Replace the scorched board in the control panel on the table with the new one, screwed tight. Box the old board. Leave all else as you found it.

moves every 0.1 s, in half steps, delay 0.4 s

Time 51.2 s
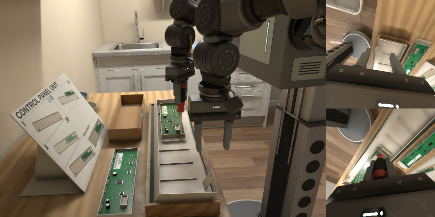C523 R512579456501600500461500408028e510470506 L527581381501600500400501496055e562492338

R500506500500472500500
R500506500
hold
hold
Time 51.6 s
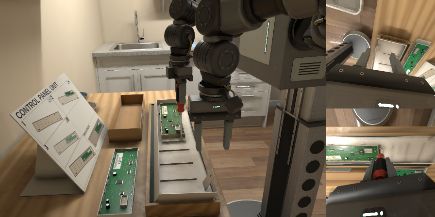C523 R512579456501600499541499409028e512468505 L526581381501600500400501496055e562492338

R500500500
R500496500501508498500
R500494500501550498500
R500496500502594501500
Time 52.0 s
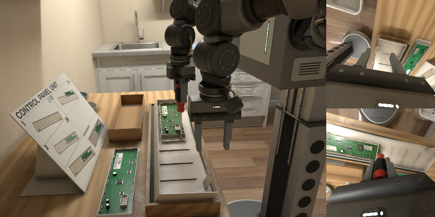C523 R512579456501600499546499411028e512468505 L526581381501600500400501496055e562492338

R500500500502612501500
R500500500502616501500
R500500500500618500500
R501500498500618500500
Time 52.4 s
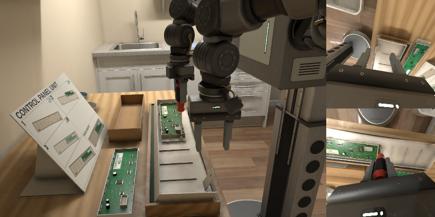C523 R512578456502600500521499402028e510469506 L526581381501600500400501496055e562492338

R500500500503616499500e486518506
R500500500503618499500
R500498500502618501500
R500500500502618501500
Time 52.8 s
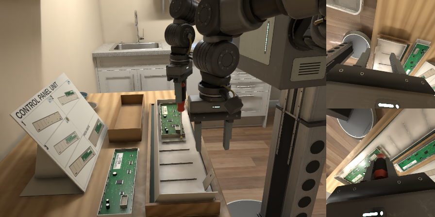C523 R512578455501600499438500422028e506474509 L526581381501600500400501496055e562492338

R498500499500618500500e487520507
R499500502501618498500
R499498502503620499500
R500500500502618501500
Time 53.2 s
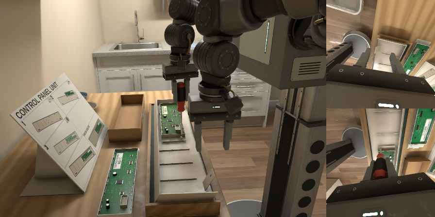C523 R512578455501600500401501488028e503478510 L526581381501600500400501496055e562492338

R500500500502618501500e492518502
R501500503503618499500
R501498503503618499500
R501500503503618499500e497506501
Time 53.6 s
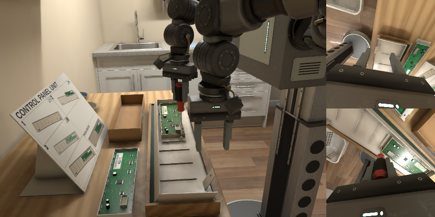C523 R512578456502600500429502570028e500483511 L526581381501600500400501496055e562492338

R500500500502618501500e503494499
R502500501502618501500
R502498501500618500500e502496501
R502500501501620498500
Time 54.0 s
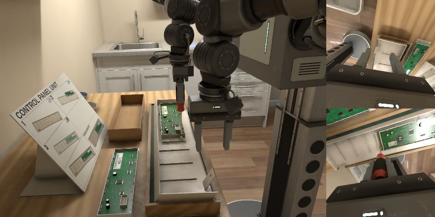C523 R512578456502600500521500598028e498487512 L526581381501600500400501496055e562492338

R502500501503620499500e498504499
R502500501503618499500e504492497
R502500501503616499500
R502500501500610500500
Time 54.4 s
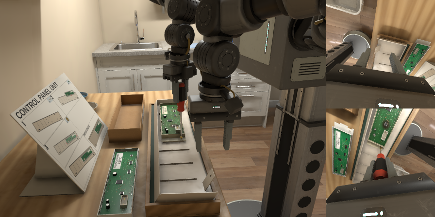C523 R512578456501600500590499544028e498488512 L526581381501600500400501496055e562492338

R500504500500568500500e495512502
R500510500500516500500
R500506500500454500500
R500506500499406502500
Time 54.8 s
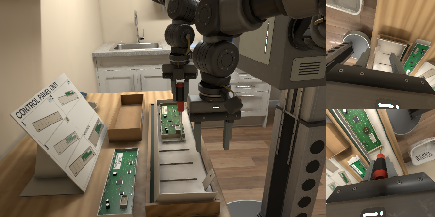C523 R512578456502600500595499468028e498488512 L526581381501600500400501496055e562492338

R499506502497384501500e509482496
R497506501498380499500
R498506499498380499500
R500506500497380501500
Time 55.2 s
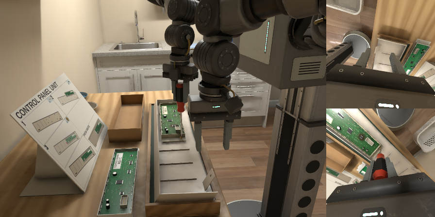C523 R512579456501600500593499463028e498488512 L527581382501600500400501496055e562492338

R500506500497378501500
R499506497497380501500
R499506497497378501500
R501506498497378501500
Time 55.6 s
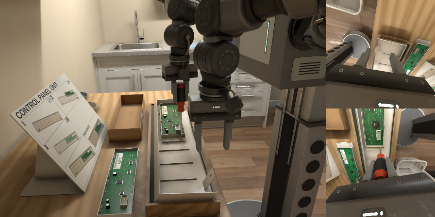C523 R512579456502600500588498548028e500483511 L526581382501600500400501496055e562492338

R501506498497378501500e514480491
R501506498498378499500
R501506498498378499500
R501506498498380499500e516480491
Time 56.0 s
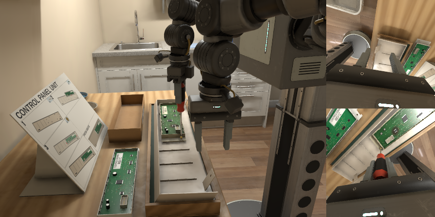C523 R512579456501600500517500598028e502480510 L527581381501600500400501496055e562492338

R501506498498380499500
R503506499496378498500
R503506499498380499500e516482491
R503506499498378499500
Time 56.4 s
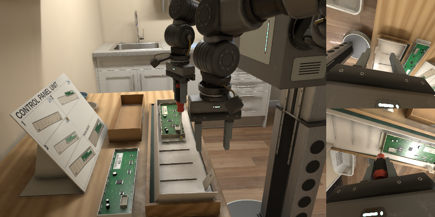C523 R512579456501600500434500575028e506474508 L527581381501600500400501496055e562492338

R502506501498378499500e502498496
R502506501498380499500
R502506501498378499500e495506502
R501506503498378499500
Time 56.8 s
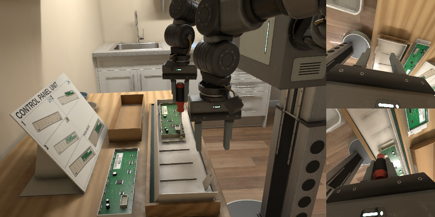C523 R512579455501600500400501495028e510470506 L526581382501600500400501496055e562492338

R501506503498380499500e501500498
R501506503498380499500
R502506501500378500500
R500506500500386500500
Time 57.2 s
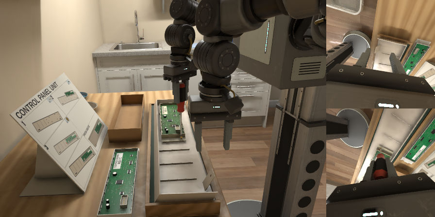C523 R512579455501600500442500419028e510470506 L527581381501600500400501496055e562492338

R500506500500428500500
hold
hold
R499506502
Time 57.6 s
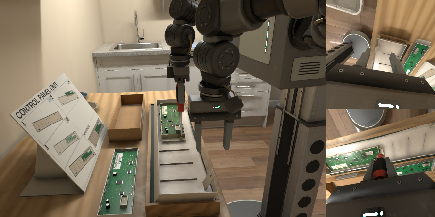C523 R512579456501600499526499404028e513467505 L526581381501600500400501496055e562492338

R499502502
R499484502
R500460500
R502442501
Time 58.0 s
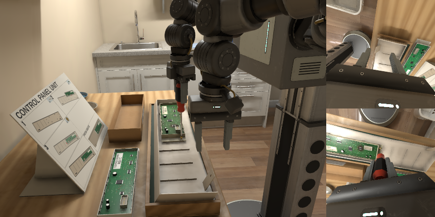C523 R512579456501600500545499411028e513467504 L527581381501600500400501496055e562492338

R502436501
R502446501
R499460502
R498478499
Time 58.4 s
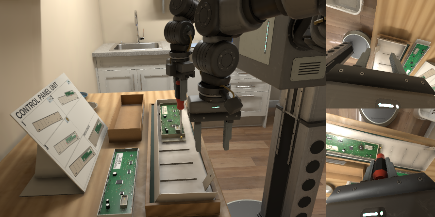C523 R512573456501600500546499411028e516462507 L526581381501600500400501496055e562492338

R498492499
hold
hold
B500500495
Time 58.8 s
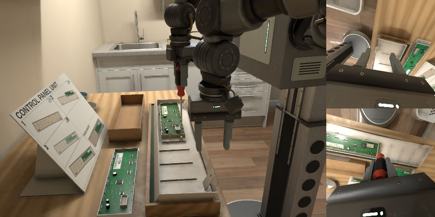C523 R512563456501600500546499411028e519457510 L526581381501600500400501496055e562492338

B500500482
L499500502 B500500464
R497500505 B500500449
L496498507 B500500441
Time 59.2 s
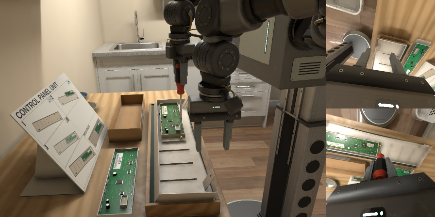C523 R512562456501600500546499411028e519457510 L526581381501600500400501496055e562492338

B500500441
B500500449
B500500464
B500500481
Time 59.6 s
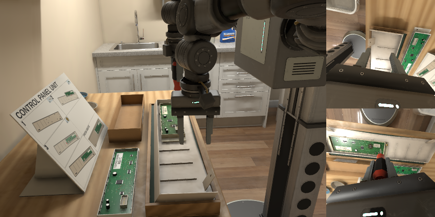C523 R509562470501600500533499406028e523457523 L512581395501600500401501510055e541492346

R503498495 L503502495
hold
L502500496
hold
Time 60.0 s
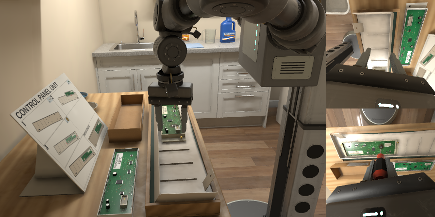C523 R508562483501600499522499402028e528457533 L503581407501600499402501522055e526491355

hold
hold
hold
R501500507500522500500
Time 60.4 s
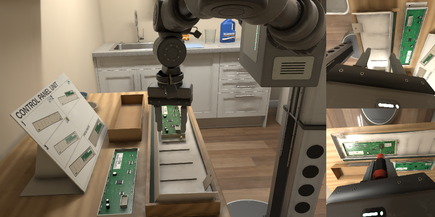C523 R508562482501600500522499402028e528456533 L503581406501600500402501521055e526492355

R500502516500548500500
R501504523500568500500
R501504528503582499500
R502504530501592498500
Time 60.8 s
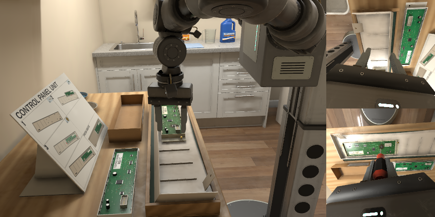C523 R508562482501600499515499401028e528457534 L503581406501600500402501521055e526492355

R501504532500602500500e486510538
R502506535503606499500e489510537
R501504537503608499500e489512537
R502504535502606501500e488514539
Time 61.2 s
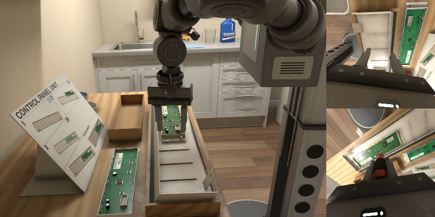C523 R508563488501600499456500410028e524459541 L503581406501600500402501521055e526492355

R502504535502606501500e489512537
R502506535503606499500e492512536
R500506534501606498500e492514536
R500506534502608501500e494514537
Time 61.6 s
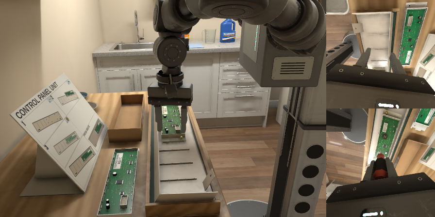C523 R508564496501600500405501469028e522462549 L503581406501600500402501521055e526492355

R502504535502608501500e496512537
R502504535501606498500e496512537
R500504534503606499500e497510535
R502506535502606501500e498512533
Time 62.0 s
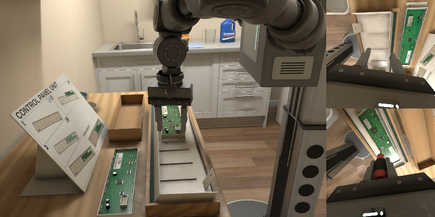C523 R508566503501600500412501548028e520465557 L503581406501600500402501521055e526492355

R502506535502606501500e499512536
R502504535503606499500e500510534
R502504535503606499500e503510533
R500504534502608501500e504510536
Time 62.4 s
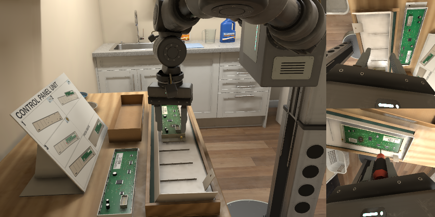C523 R508567510501600500465501594028e519467563 L503581406501600500402501521055e526492355

R500506534502608501500e503510533
R502506535503608499500e503510533
R502506535501608498500e506510535
R502504535500606500500e508510536
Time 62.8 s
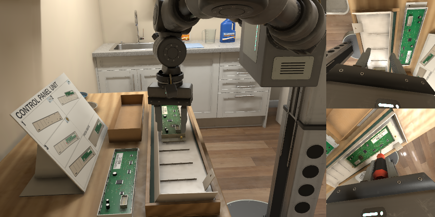C523 R508568519501600500552500585028e519470573 L503581406501600500402501521055e526492355

R502504535502606501500e507510533
R500504534503606499500e508510532
R501504532503606499500e507510529
R501504532502604501500e510508532
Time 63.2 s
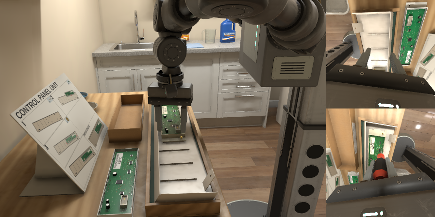C523 R508569526501600500598499520028e520473581 L503581406501600500402501521055e526492355

R501504532502600501500e511508531
R502504530500590500500e511508526
R500504525500576500500e508506523
R501502519500558500500
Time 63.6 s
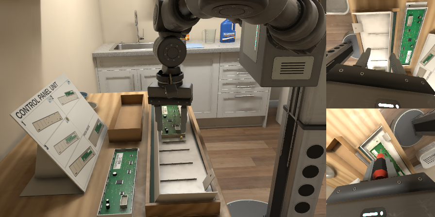C523 R508570533501600500588499452028e521474586 L503581406501600500402501521055e526492355

R501502512500542500500
R502500505502524501500
R501500503
hold
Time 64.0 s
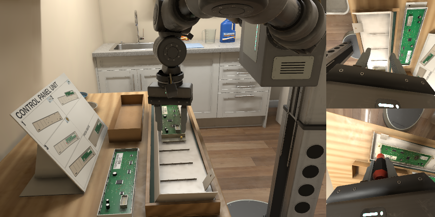C523 R508571539501600500538499408028e524476593 L503581406501600500402501521055e526492355

hold
hold
R502518501
R503536504
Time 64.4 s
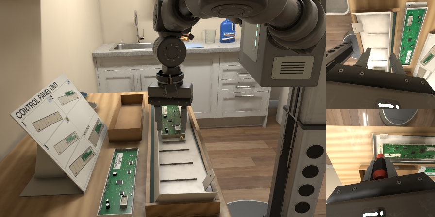C523 R508572540501600500528500404028e524477594 L503581406501600500402501521055e526492355

R501538503498500499500
R501530503
R502522501
R503516499500492500500
R501508498500450500500e497500496
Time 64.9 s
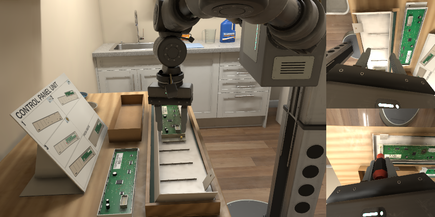C523 R509577541501600500528500404028e522481594 L503581406501600500402501521055e526492355

R500508500498406499500e499498497
R499508502498384499500e500500500
R499508502498378499500
R499508502498380499500e500500500
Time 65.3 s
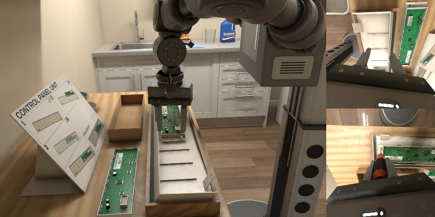C523 R509580541501600500535500406028e521483594 L503581406501600500402501521055e526492355

R499508502497380501500e500498496
R499508502497380501500
R499508502500380500500
R499508502500380500500e497500496
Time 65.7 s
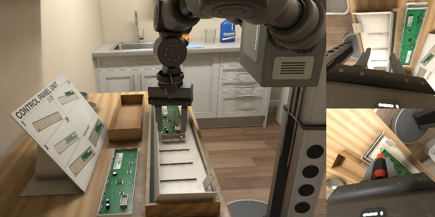C523 R509580541501600500593499464028e521482593 L503581406501600500402501521055e526492355

R499508502497382501500e500498496
R499508502497382501500e499500497
R497508501499380502500e497502494
R497508501500380500500e496502495
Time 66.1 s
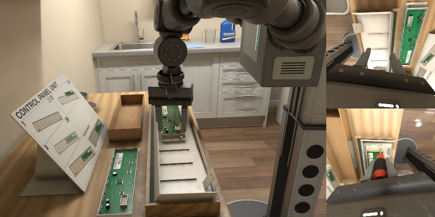C523 R509580541501600500586499551028e521481593 L503581406501600500402501521055e526492355

R497508501498380499500e497500496
R497508501497380501500e499500497
R500508500497380501500e499500497
R500508500497380501500e498502499
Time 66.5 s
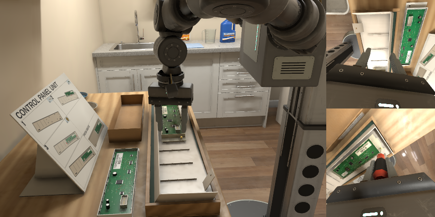C523 R509580541501600500515500599028e521480592 L503581406501600500402501521055e526492355

R500508500497380501500e498502499
R500508500497380501500e499500497
R500508500497380501500e499500497
R500508500497382501500e498502499
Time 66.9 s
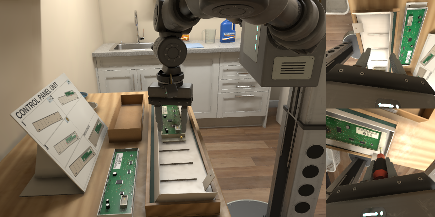C523 R509580540502600500432501573028e522479591 L503581406501600500402501521055e526492355

R500508500497382501500e498502499
R500508500498380499500e498502499
R500508500498380499500e498502499
R499508502498380499500e499502502
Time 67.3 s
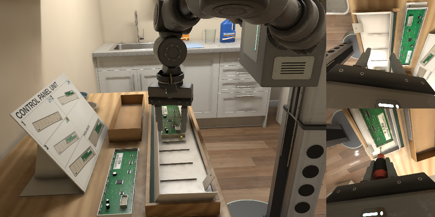C523 R509580540501600500400501492028e522478591 L503581406501600500402501521055e526492355

R499508502498388499500e498502499
R499508502498430499500e498502499
hold
R500508500500494500500
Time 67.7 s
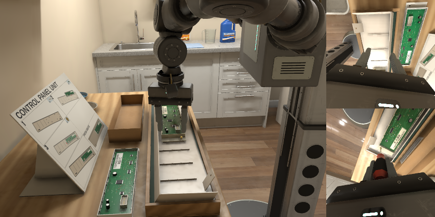C523 R509580540501600500444501417028e522477590 L503581406501600500402501521055e526492355

hold
hold
R499502502
R499496502498508499500
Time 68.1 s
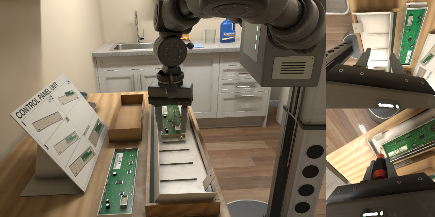C523 R509580540501600500482500402028e522477590 L503581406501600500402501521055e526492355

R500494500500550500500
R500496500502594501500
R501498498502614501500e500500500
R501498498502618501500
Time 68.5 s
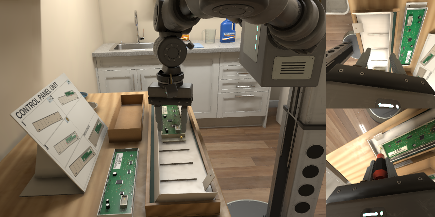C523 R509580541502600500482500402028e522477591 L503581406501600500402501521055e526492355

R500498500502616501500
R499500502500618500500e501504503
R497500501500620500500
R500500500502618501500
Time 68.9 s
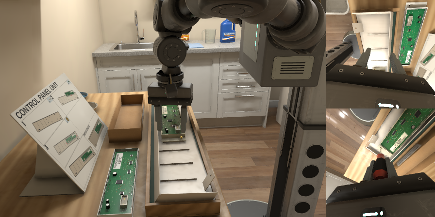C523 R509579540501600500424501436028e522477591 L503581406501600500402501521055e526492355

R500500500502616501500e499504502
R499500502502616501500
R499498502501618498500e501502503
R500498500500618500500
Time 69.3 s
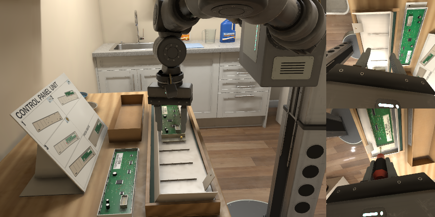C523 R508579541501600500402501520028e522478592 L503581406501600500402501521055e526492355

R500500500502620501500
R502500501503618499500e498502499
R502500501503618499500
R502500501502616501500
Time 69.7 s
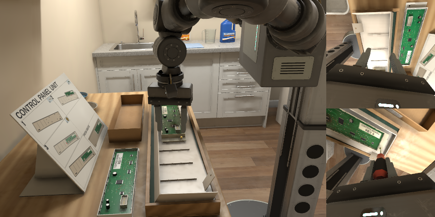C523 R508579541501600500454501589028e522479592 L503581406501600500402501521055e526492355

R502500501502618501500e501502503
R502498501500618500500
R502498501500618500500e501502503
R502500501501618498500
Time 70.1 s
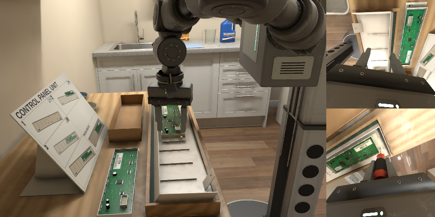C523 R508579541501600500540499591028e522480593 L503581406501600500402501521055e526492355

R501500498503620499500e496502498
R501500498503618499500
R501500498502618501500e499502502
R500500500500610500500
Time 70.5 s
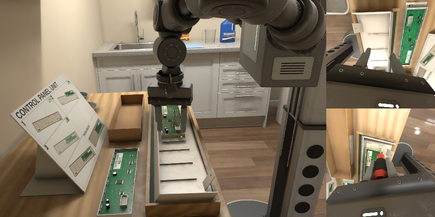C523 R509579541501600500597499526028e522481594 L503581406501600500402501521055e526492355

R502504501500568500500
R502510501500516500500
R500508500500454500500e497500496
R500506500498406499500e500496496
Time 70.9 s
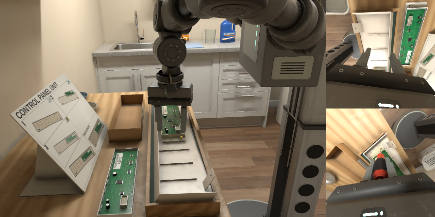C523 R509579541501600500581499441028e521482594 L503581406501600500402501521055e526492355

R499506502498386499500
R499506502498380499500
R499506502498380499500e499498497
R499506502497380501500
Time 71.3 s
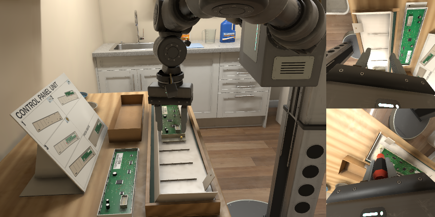C523 R509580541501600500584499445028e521482593 L503581406501600500402501521055e526492355

R500506500499378502500
R500506500500378500500e497498494
R497506501498380499500
R499506502498380499500e499496497
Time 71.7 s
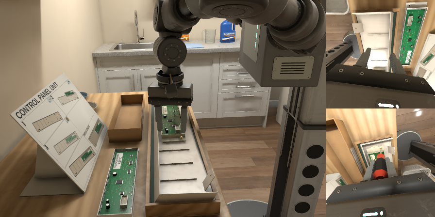C523 R509580541501600500595499530028e522481593 L503581406501600500402501521055e526492355

R499506502497380501500
R500506500497380501500
R500506500499380502500e499498493
R500506500499380502500
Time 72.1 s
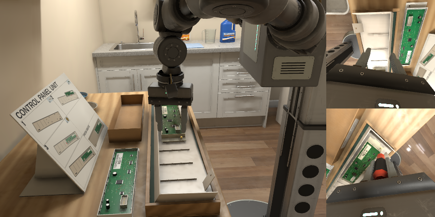C523 R508580541501600500546499589028e522481593 L503581406501600500402501521055e526492355

R498506499498380499500
R497506501498378499500e498498495
R499506502497378501500
R502506501497380501500
